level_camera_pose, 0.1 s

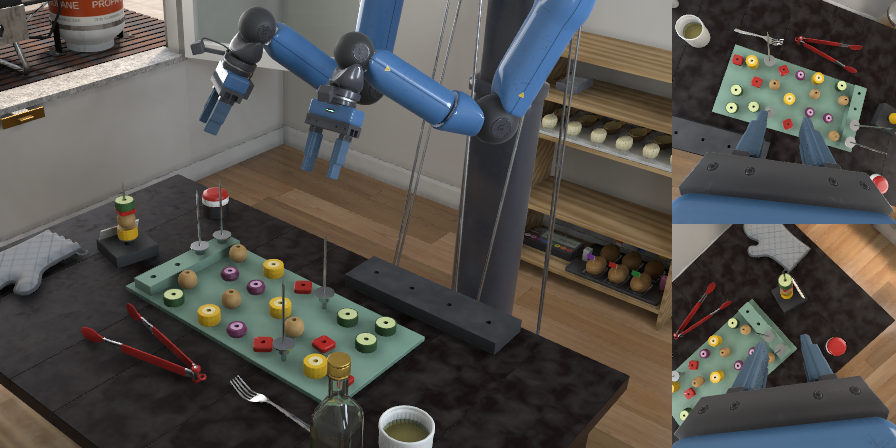R -244 693 1677, -45 88 -13, -29 -1 96, 46. L -12 695 1470, -26 88 -39, -84 0 54, 46. Base. Camera 993, 1 48 88, 100 -2 0
R439673669455588487471499596046 L497674618474588461416500554046 B500500500

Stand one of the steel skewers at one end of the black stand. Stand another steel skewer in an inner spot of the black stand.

R438674670455588486471500596046 L496674618475588461416500554046 B514537489
